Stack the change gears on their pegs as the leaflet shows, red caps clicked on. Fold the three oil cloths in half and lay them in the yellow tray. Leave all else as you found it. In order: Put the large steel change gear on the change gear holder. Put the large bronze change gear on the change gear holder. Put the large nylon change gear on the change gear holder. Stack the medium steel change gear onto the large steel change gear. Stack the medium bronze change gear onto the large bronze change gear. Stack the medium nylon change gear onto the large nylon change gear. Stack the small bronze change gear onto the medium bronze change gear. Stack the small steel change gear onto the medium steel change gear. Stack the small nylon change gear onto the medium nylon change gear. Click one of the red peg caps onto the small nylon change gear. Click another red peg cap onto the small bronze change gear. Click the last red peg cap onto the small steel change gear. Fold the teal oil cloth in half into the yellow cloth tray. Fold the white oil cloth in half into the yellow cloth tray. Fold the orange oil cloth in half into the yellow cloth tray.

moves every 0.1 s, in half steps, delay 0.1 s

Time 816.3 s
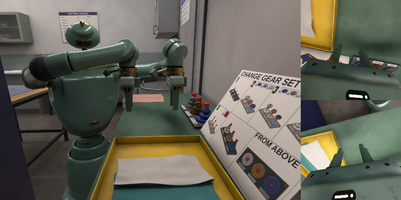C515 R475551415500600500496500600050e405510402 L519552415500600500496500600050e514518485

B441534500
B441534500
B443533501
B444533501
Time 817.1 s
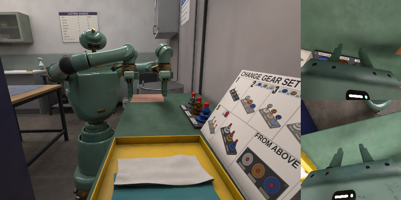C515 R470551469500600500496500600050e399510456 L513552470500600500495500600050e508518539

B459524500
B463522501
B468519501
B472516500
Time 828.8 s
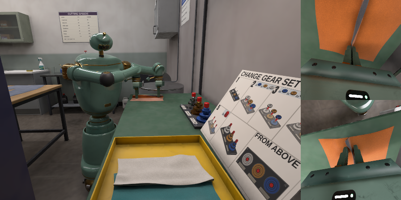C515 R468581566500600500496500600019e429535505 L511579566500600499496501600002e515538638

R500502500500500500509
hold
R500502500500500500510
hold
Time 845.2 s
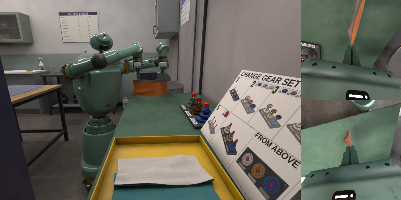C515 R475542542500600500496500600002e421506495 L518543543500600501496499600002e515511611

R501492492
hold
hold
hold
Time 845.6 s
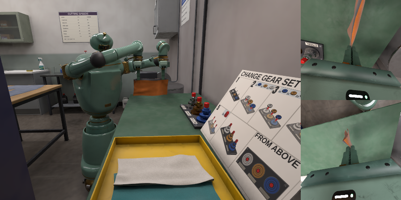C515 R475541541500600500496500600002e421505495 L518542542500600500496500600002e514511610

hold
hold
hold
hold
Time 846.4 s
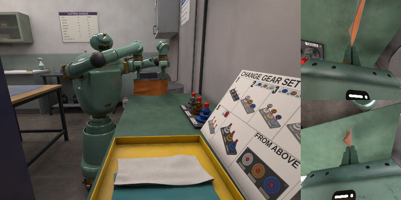C515 R475541540500600500496500600002e421505495 L518542541500600500496500600002e514511610

B502498500
B503497500
B505495501
B506494501
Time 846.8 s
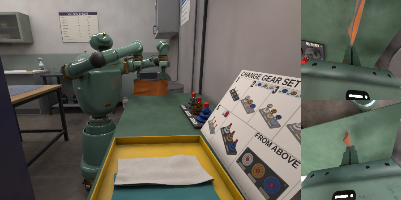C515 R475541539500600500496500600002e421505493 L518542540500600500496500600002e514511608

B506494500
B507493500
B508492500
B509490500
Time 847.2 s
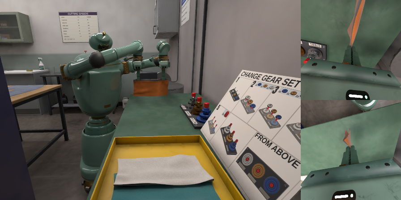C515 R475541534500600500496500600002e421505489 L518542535500600500496500600002e515511604

B510490500
R498498500 B511489500
B512488500
B512487500
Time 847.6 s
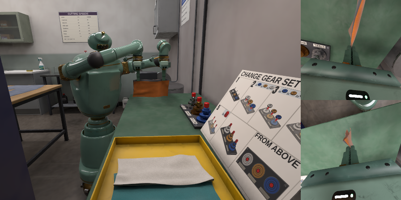C515 R476541528500600500496500600002e422505482 L518542529500600500496500600002e515511597

B513487500
B514486500
B515485500
B516484500
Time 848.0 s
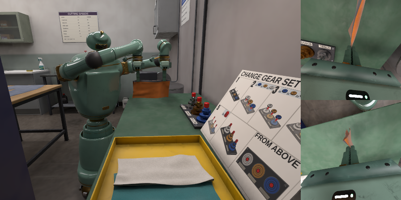C515 R476541519500600500496500600002e422505474 L519542520500600500496500600002e515511589

B516483500
L500498500 B517483500
B518482500
B518482500
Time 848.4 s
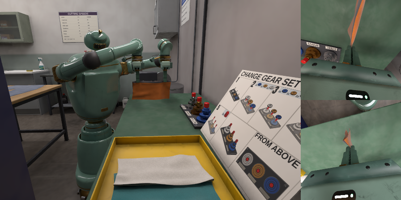C515 R476541509500600500496500600002e422505463 L519542510500600500496500600002e516511579

B518481501
B519481501
B520480500
B520479500
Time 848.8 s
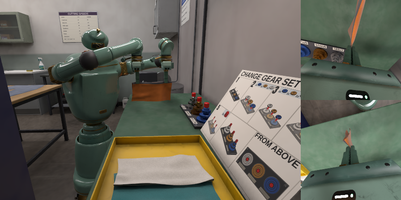C515 R477541497500600500496500600002e423505452 L520542498500600500496500600002e516511567

B521479500
B521479500
B521478500
B521478500
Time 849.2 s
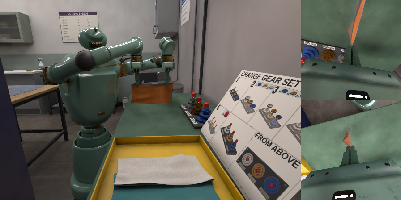C515 R477541485500600500496500600002e423505439 L520542486500600500496500600002e516511554

B522478500
B522478500
B523477500
B523477500
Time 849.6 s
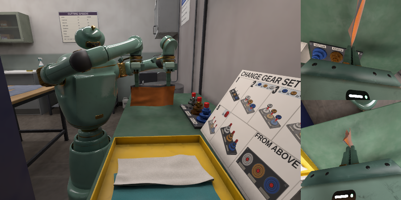C515 R478541471500600500496500600002e424505426 L521542472500600500496500600002e517511541

B523477501
B523477501
B523477500
B522477500
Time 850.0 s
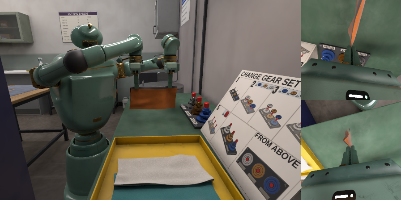C515 R479541457500600500496500600002e425505412 L522542459500600500496500600002e518511527

B522477500
B522477500
B523477500
B523477500
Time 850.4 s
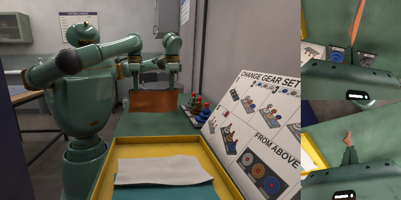C515 R479541444500600500496500600002e425505398 L522542445500600500496500600002e518511514

B522478500
B522478501
B522478501
B521479500
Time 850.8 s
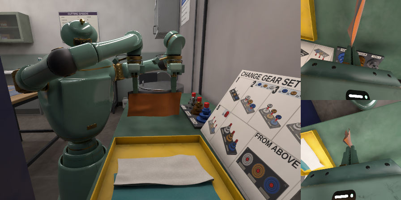C515 R480541431500600500496500600002e426505385 L523542432500600500496500600002e519511501

B520479500
B520479500
B520480500
B520480500
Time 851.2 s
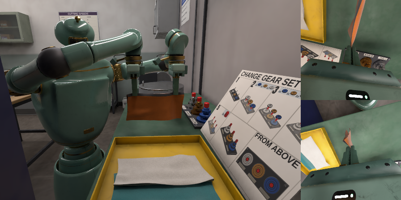C515 R480541418500600500496500600002e427505373 L523542419500600500496500600002e519511488

B519481500
B518482500
B518482500
B517483500
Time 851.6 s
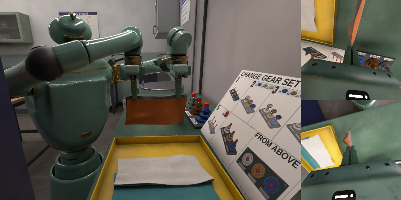C515 R481541407500600500496500600002e427505361 L524542408500600500496500600002e520511477

B516483500
B515484500
B515485501
B515485501
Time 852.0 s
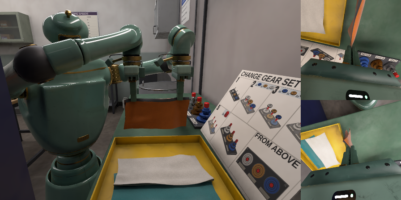C515 R481541398500600500496500600002e428505352 L524542399500600500496500600002e520511468

B514486500
B513487500
B512488500
B511489500
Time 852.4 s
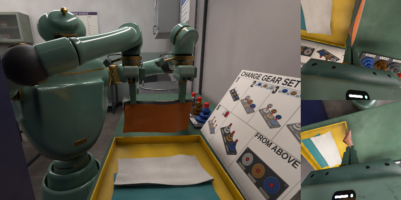C515 R482541390500600500496500600002e428505344 L525542391500600500496500600002e521511460

B510490500
B509491500
L498498502 B508491500
B507492500
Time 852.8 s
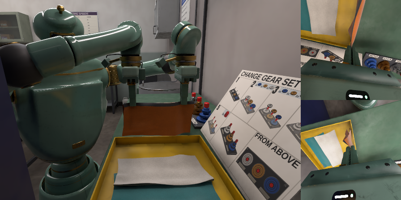C515 R482541384500600500496500600002e428505338 L525542385500600500496500600002e521511454

B507493500
B506495500
B504496500
B503496500
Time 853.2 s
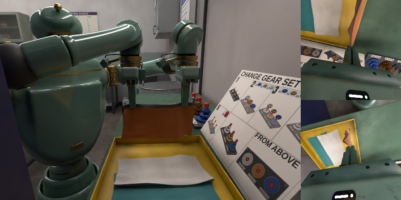C515 R482541380500600500496500600002e429505335 L525542382500600500496500600002e521511451

B503497500
B502498500
hold
hold
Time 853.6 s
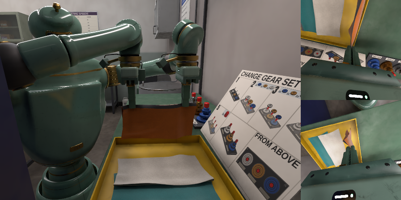C515 R482541379500600500496500600002e429505334 L525542380500600500496500600002e521511449

hold
hold
hold
hold
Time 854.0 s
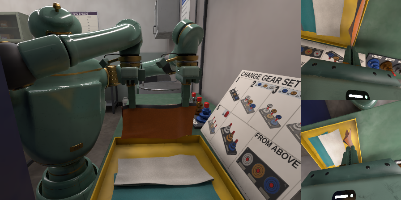C515 R482541379500600500496500600002e429505334 L525542381500600500496500600002e521511449

hold
hold
hold
hold
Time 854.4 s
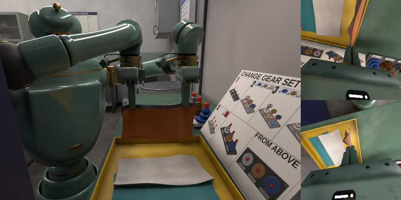C515 R482541379500600500496500600002e429505334 L525542381500600500496500600002e521511449

hold
hold
hold
hold
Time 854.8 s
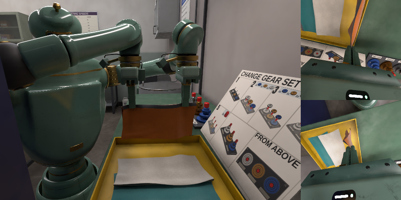C515 R482541379500600500496500600002e429505334 L525542381500600500496500600002e521511449

hold
hold
hold
hold
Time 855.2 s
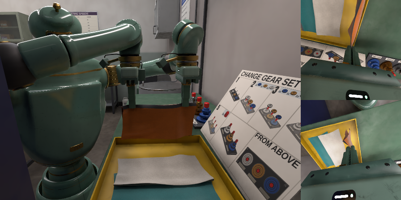C515 R482541379500600500496500600002e429505334 L525542381500600500496500600002e521511449

hold
hold
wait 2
R496520500 L496520498
R494542501 L494542497
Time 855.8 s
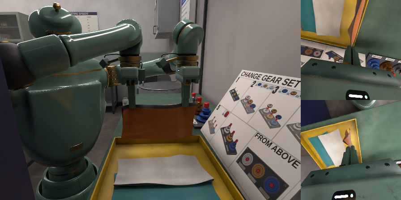C515 R482543379500600500496500600002e429506333 L525543380500600500496500600002e521512449

R496550494 L497550490500502500500
R497544488 L497544486
R496536482 L496534482
R496526480 L498526480
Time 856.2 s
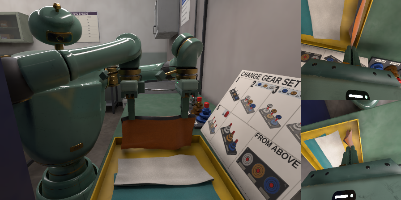C515 R481552377500600500496500600002e428513330 L524553378500600500496500600002e522519448

R498522478 L500522478
R500522478 L500522478
R500522478 L500522476
R500520476 L500522476
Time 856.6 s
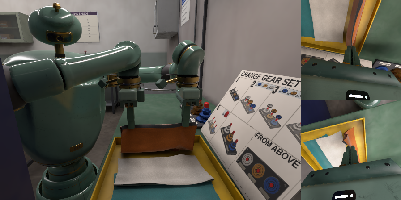C515 R482558372500600500496500600002e426516327 L524558373500600500496500600002e521522443

R498520474 L500520476
R498520476 L500518476
R500520476 L500520476
R500520476 L500520476
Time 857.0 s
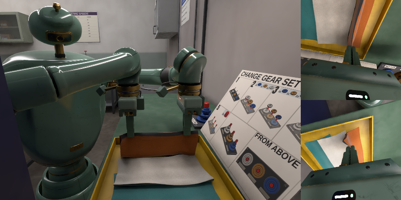C515 R482562367500600500496500600002e424519324 L525563367500600500496500600002e519525438

R500522476 L500522476
R498522476 L500520476
R500520476 L500520476
R500520476 L500520476
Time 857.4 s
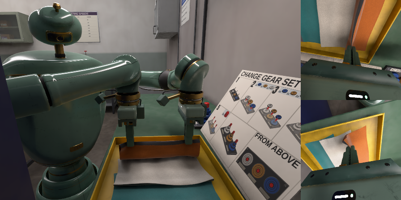C515 R482567361500600500496500600002e422522321 L525567362500600500496500600002e517528433

R498520476 L500520476
R498520476 L500520476
R500520476 L500522476
R500520476e493520493 L500520476
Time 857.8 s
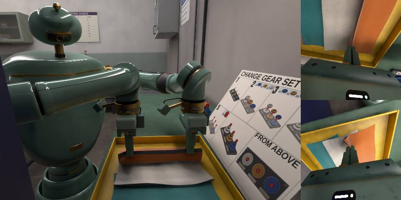C515 R482572356500600500496500600002e420524319 L525572356499600500496500600002e514531427

R500520476 L500518476
R498518478 L500518476
R498514480 L500514480
R499508484 L501508486
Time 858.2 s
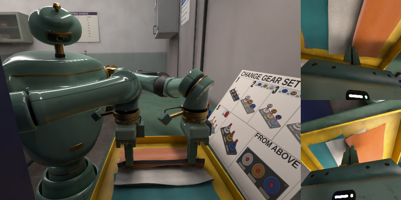C515 R482576351500600500496500600002e418528317 L525576351499600500496500600002e511533422

R499504486 L499504486
R499502486 L499502486
L499500492500500498500
L500498498
